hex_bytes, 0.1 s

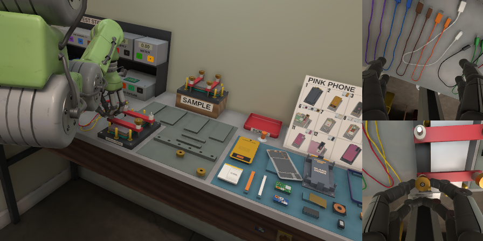R -198 419 800, 0 100 0, 89 0 -45, 19, tips 18 -17 146, 18 18 146, -18 4 141, -18 -5 141. L -529 352 1074, 0 100 0, 100 0 -5, 126, tips 18 74 147, 18 -74 147, -18 -74 147, -18 74 147. Base. Camera 498, 5 46 88, 99 -11 0

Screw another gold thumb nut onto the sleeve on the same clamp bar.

80B7D48017FB7FCA86F6D800800800800800800800800800800800800800800800800800800000800800800800800800800800800800800800800800800
